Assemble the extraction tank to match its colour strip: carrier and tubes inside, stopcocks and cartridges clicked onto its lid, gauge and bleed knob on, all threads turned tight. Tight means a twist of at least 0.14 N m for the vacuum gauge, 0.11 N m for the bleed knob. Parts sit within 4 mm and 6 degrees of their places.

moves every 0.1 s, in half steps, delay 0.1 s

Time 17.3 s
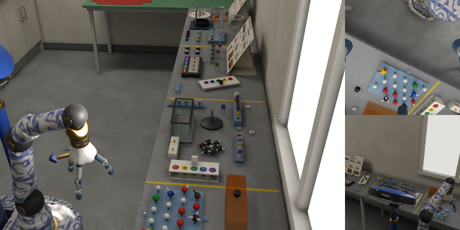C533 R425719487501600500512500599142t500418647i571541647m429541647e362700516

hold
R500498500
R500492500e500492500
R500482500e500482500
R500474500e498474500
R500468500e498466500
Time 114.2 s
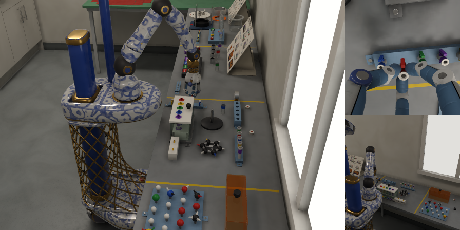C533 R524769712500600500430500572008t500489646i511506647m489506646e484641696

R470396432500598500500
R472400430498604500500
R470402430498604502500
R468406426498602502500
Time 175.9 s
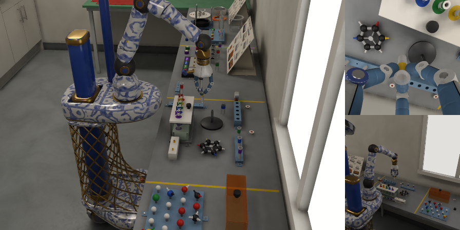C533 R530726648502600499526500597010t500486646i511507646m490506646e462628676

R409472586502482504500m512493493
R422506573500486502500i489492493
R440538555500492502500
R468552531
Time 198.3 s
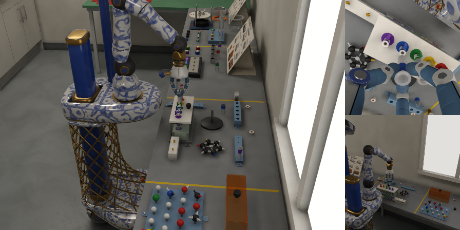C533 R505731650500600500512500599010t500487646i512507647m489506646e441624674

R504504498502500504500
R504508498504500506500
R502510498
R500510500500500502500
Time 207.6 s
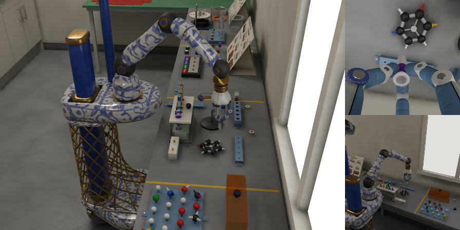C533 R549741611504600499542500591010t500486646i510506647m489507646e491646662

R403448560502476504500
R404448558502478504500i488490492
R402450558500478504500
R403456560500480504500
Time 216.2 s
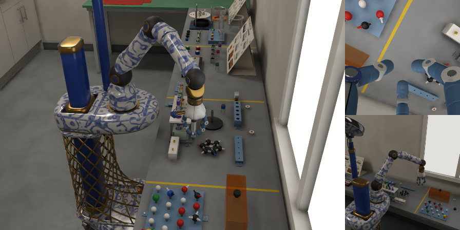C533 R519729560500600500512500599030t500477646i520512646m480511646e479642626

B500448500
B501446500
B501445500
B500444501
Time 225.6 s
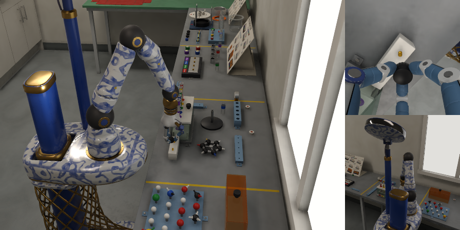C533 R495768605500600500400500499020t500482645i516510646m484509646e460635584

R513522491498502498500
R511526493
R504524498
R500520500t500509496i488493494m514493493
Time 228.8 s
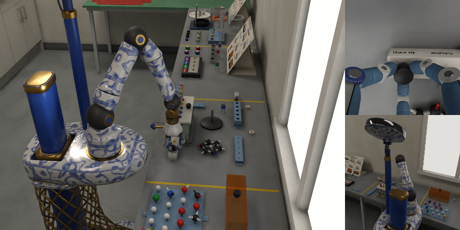C533 R497779604500600500573500568020t500483645i517509646m485510646e461644605

R502500498498606498500
R502502498500606498500e479516538
R502500498500608500500i485496494m512491493
R502500498498608500500
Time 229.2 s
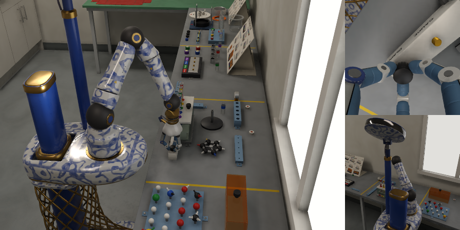C533 R497779604500600500600500503020t500482646i517508646m485510646e457646611

R502500498498606498500
R502500498500606498500
R502502498500608500500e481522534
R502500498498608500500
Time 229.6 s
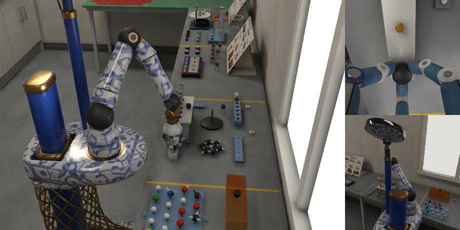C533 R497779604500600501570500429020t500482646i516508646m484508646e453649618

R500500498498606498500i487498495
R502500498500606498500e484522529
R502500498500606500500
R502502498498606500500
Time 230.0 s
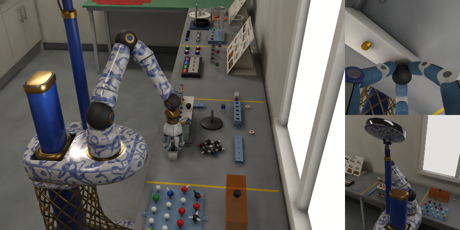C533 R497779604500600500496500400020t500482646i514509646m483508646e449654625

R500500498498608500500e484526525
R500500498500608500500i489495495m515493493
R500500498500606500500e486524521
R502500498498608500500
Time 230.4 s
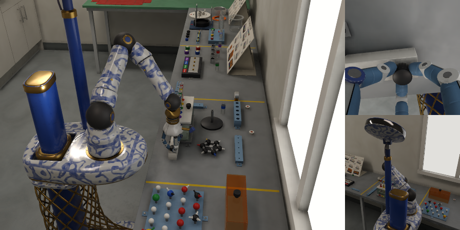C533 R497780604500600500424500435020t500482645i514510646m483509646e446659630

R502500498498606498500
R502500498500608498500e488522519
R500500498500600500500
R502502498500562500500
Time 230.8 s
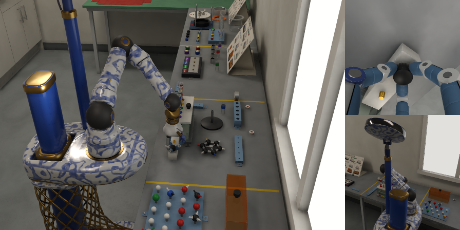C533 R497780604500600500400500510020t500483645i515510646m483510647e443664635

R502500498500520500500t500507497i488493494m515492492
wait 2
Rt500505498i491495496m511494495
Rt500502499i497498498m504498498
Rt500499500i501500500m499500500
Rt500499500i501501500m499500500
Rt500498500i501501500m499500500
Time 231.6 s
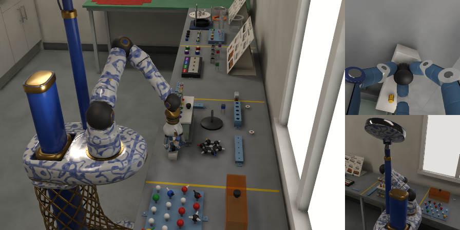C533 R497780603500600500404500528023t500482646i516511646m482511647e443666636

R500502500500500500500t500497500i502501500m499501500
Rt500495500i505502500m496502500
R500500500t500495500
Rt500496501i504501500
Rm499500500
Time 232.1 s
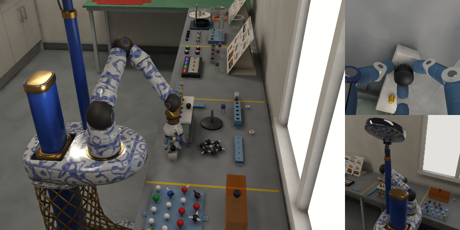C533 R497780603500600500404500528032t500477646i520513646m478513647e443666636

R500498500500492500500t500498501
R500496500500454500500
R498496500500414500500e503484488
R498498500500396500500
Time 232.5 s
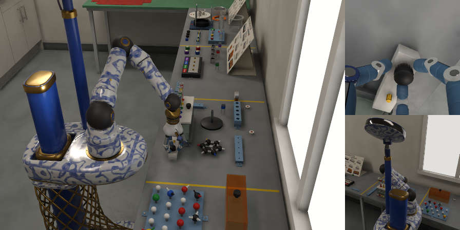C533 R497779603500600500401500513036t500474647i522513646m477513647e443664635

R498498500500394500500e511482483
R500498500500394502500
R500500500500394502500
R500500500500392500500e512480479
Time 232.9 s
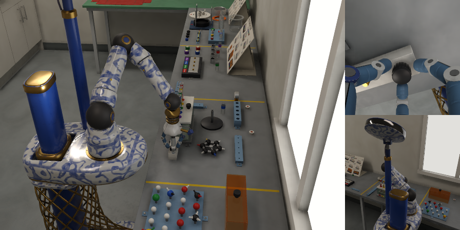C533 R497779604500600500422500438036t500474647i522513646m477513647e445660631

R500500500500392500500
R498500500500392502500e516480477
R500498498502394502500
R500498500502394500500e516480475
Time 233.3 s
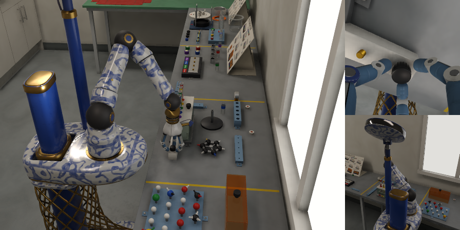C533 R497779604500600500503500400036t500474647i522513646m477513647e449654624

R500500500500392500500
R500500500500394500500
R500500500500392502500
R500500498500392502500e520482470
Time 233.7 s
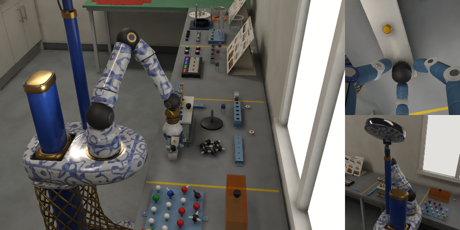C533 R497779604501600500568499426036t500474647i522513646m477513647e452650620

R500498500500394500500
R500498500500394500500
R500500500500392502500e519486468
R500500500500394502500
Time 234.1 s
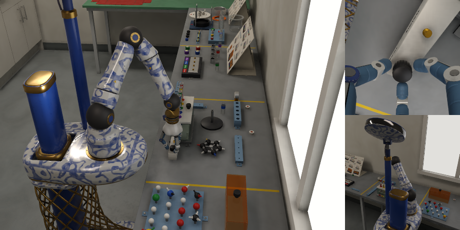C533 R497779603501600499600499499036t500474647i522513646m477513647e456646612

R500500500500394502500
R500500498502392502500e520490470
R500500500502394502500
R500500500500394500500
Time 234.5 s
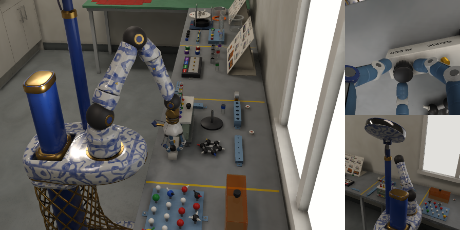C533 R497779603500600500569500573036t500474647i522513646m477513647e460644605

R500498500500394500500
R498498500500392502500
R500500500500394502500
R500500500500394500500
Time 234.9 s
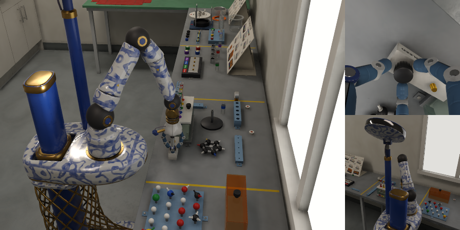C533 R497779603500600500493500600036t500474647i522513646m477513647e464642598

R500500500502394500500e512496477
R500500500502394502500
R500500500500394500500
R500500498500394500500
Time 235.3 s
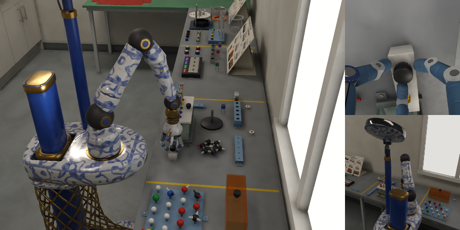C533 R497779604500600500422500563036t500474647i522513646m477513647e467641593

R498498500500402500500
R500498500500440500500
hold
hold
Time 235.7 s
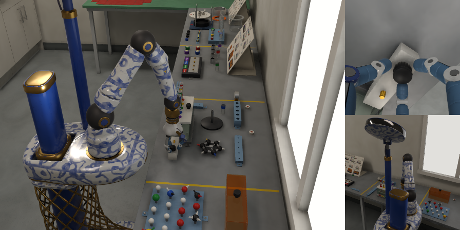C533 R497779604501600500400501501036t500474647i522513646m477513647e470641588

Rt500503500i498498500m503498500
Rt500505500i496497500m505497500
Rt500505500m505497500
Rt500505500i496498500m505497500
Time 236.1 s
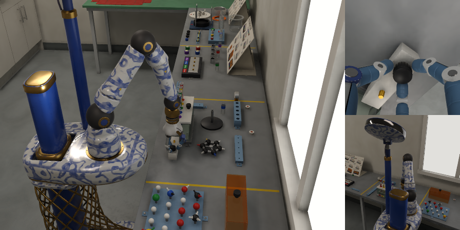C533 R497779604500600500400500500029t500478647i520511647m480511647e470641588

Rt500505500i496498500m506497499
Rt500505500i496498500m501500499
Rt500500499i498499500
Rt500505497i495497497m508496496
Rt500508496i491495495m513492494
Ri491495495
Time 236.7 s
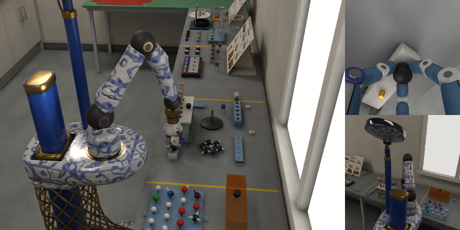C533 R497779604500600500400500500022t500482646i516510646m482510647e470641588

R500500498500506500500t500508497
R500500498500544500500
R500498498500586500500t500508497i491495496m512493495
R500498498500606500500t500509496i489494495m514492494e484500527
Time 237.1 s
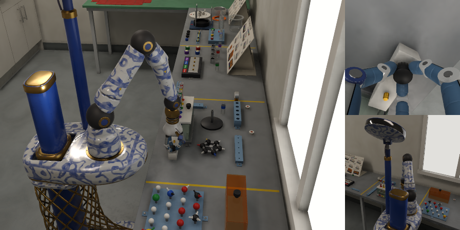C533 R497779604500600500403500523021t500482646i516509646m483510647e470641589

R500500500500608500500t500510496i487493494m515491493
R500500500500608500500t500510495i487493493m516491492
R500498498498608500500m515491492
R500498498498606500500i486493492m514491492
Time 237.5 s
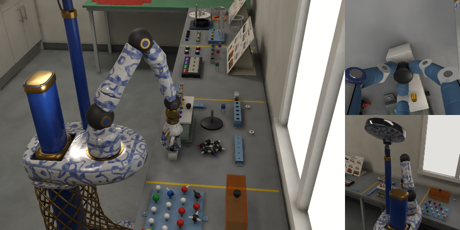C533 R497779603500600500452500588020t500483646i517509646m484510647e467642594

R500500500500606500500e483506532
R500498500500606500500
R500498500498606500500
R500498500498606500500i485494493m513490493
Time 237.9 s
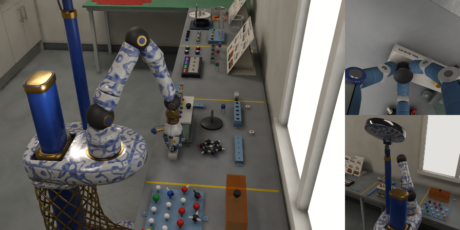C533 R497779603500600500531500595020t500483646i517508646m485510646e463643601

R502498500500606500500
R502498500500608498500e481510534
R502498498498608498500
R502498498498606500500i484495493m512491494
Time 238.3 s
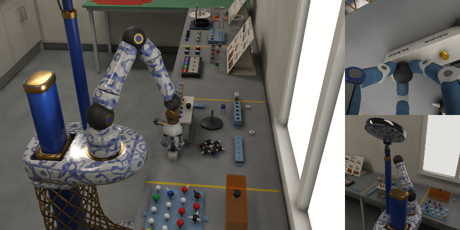C533 R497779604500600500591500542020t500482646i517508646m485509646e459645608

R502498498500606500500
R502498498500606498500e479516532
R502498498500606498500
R502498498500608500500
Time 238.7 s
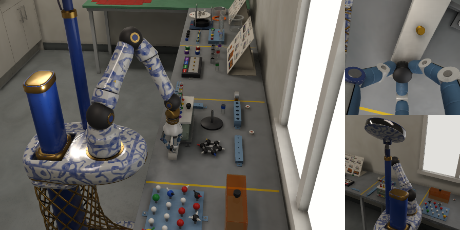C533 R497779604500600500593500463020t500481646i516508646m484508647e455648615

R502498498498606500500e479522534
R502498498498606500500
R502498498500608498500e480522530
R502500496500608498500
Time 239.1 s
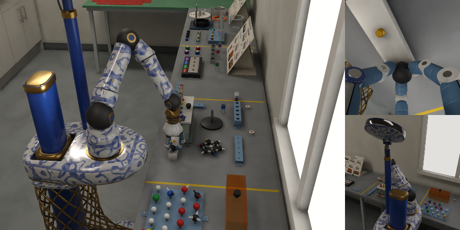C533 R497779604500600500526501404021t500481646i515508646m483507647e450654624

R502498498498606498500t500512495i487496493m515493492
R502498498498606500500e482524526
R502500498500608500500
R500498498500608498500i488494493m516493492
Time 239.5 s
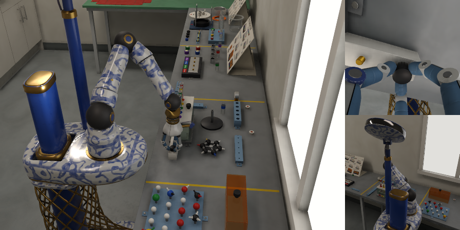C533 R497780604500600500457500410021t500482646i515510646m482508647e447657628

R500498496498608500500e484522523
R500498496498606500500
R500498498498606500500
R500498496498608500500i487492493m516492492e487522517
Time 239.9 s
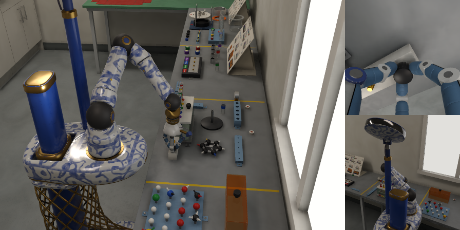C533 R497780604500600500404500471021t500483646i516510646m483509647e444662633

R500498498498600500500
R500498498498562498500
R500498498500520500500
Rt500508497i488494494m513492494
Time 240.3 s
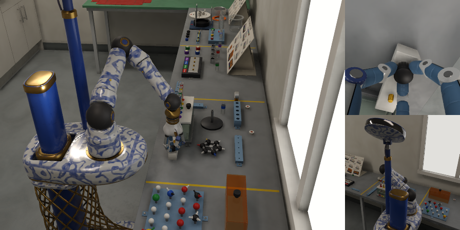C533 R497780604500600500404500528020t500483646i516509646m484510647e442666636

Rt500509496i486493493m514491492
R500498498t500506498i491496496m509494496
Rt500502499i497499499m503498499
Rt500500499i501500500m500501500
Rt500499500i501500500m499501500
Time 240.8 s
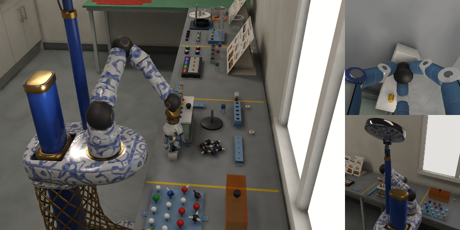C533 R497779604500600500404500528024t500482646i518510647m482511648e443665635

Rt500498500i501501500
Rt500498500i502501500m499501500
Rt500494499i505502499m495503499
Rt500494500i504502500m495503499
Rm497502499
Rm499500500
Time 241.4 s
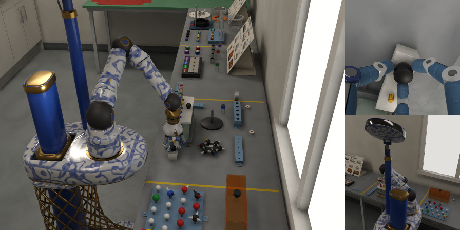C533 R497779604500600500404500528033t500476646i521512646m478513647e443665635

R500500500500494500500
R500500500500456500500e502496498
R500500500500414500500
R500500500500396500500e509482485
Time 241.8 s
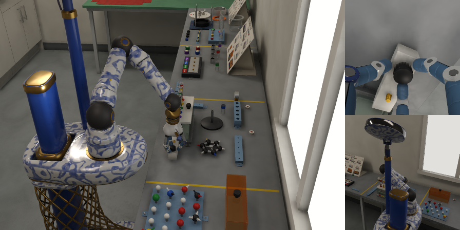C533 R497780604500600500400500505036t500475646i522513647m477513647e443664634

R500500500502392500500
R500498498502394500500e513480483
R500498498500394500500
R500500500500392500500
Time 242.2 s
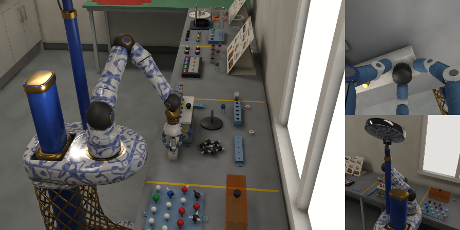C533 R497780603500600500422500438036t500475646i522513647m477513647e445661631

R500500500500392500500e514478479
R500498500500394502500
R498500500500392502500
R500500500502394500500e516480475
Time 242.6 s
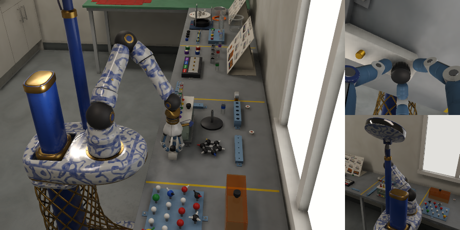C533 R497779603500600500492500400036t500475646i522513647m477513647e448656627

R500498500502394500500
R500500500500394500500
R500500498500392500500
R500498500500392502500e518482470
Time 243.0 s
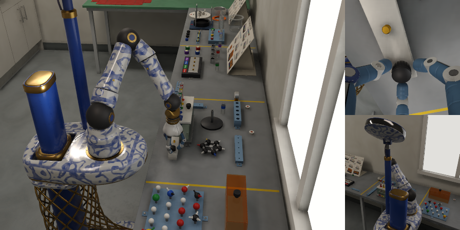C533 R497780604500600500575500433036t500475646i522513647m477513647e453650618

R500498500500392502500
R500500500500394500500e518486470
R500500500502394500500
R498500500500394502500
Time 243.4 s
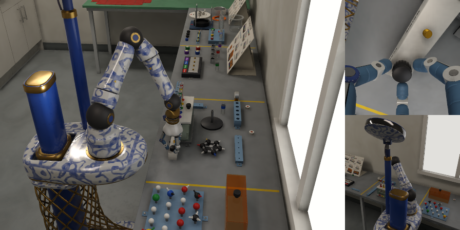C533 R497779603500600500600500500036t500475646i522513647m477513647e456647613

R500500498500394502500e518490472
R500500500502394500500
R500500500502392500500
R500498500500394502500
